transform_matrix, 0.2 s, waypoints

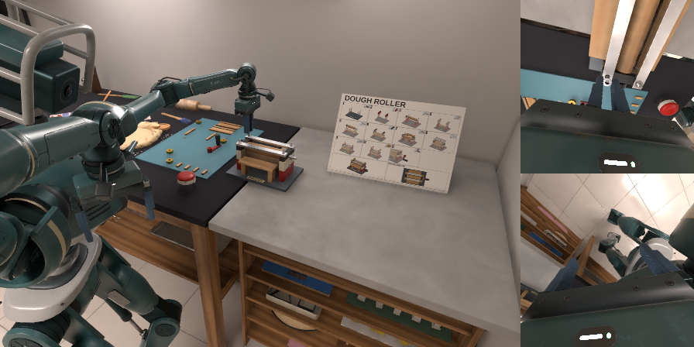R 199 -120 1133, 0 -1 -100, -84 -54 1, 110. L 449 516 1054, 0 0 -100, -49 -87 0, 15. Base. Camera 469 -648 1573, 2 85 -52, 100 -2 0
right matrix: 0.536 -0.844 -0.003 0.199 -0.844 -0.536 -0.005 -0.120 0.003 0.005 -1.000 1.133; gripper: 0.110
left matrix: 0.871 -0.491 0.003 0.449 -0.491 -0.871 -0.002 0.516 0.003 0.000 -1.000 1.054; gripper: 0.015
base: 0.000 0.000 0.000

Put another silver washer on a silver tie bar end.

left matrix: 0.871 -0.491 0.004 0.449 -0.491 -0.871 -0.002 0.516 0.005 0.000 -1.000 1.052; gripper: 0.011
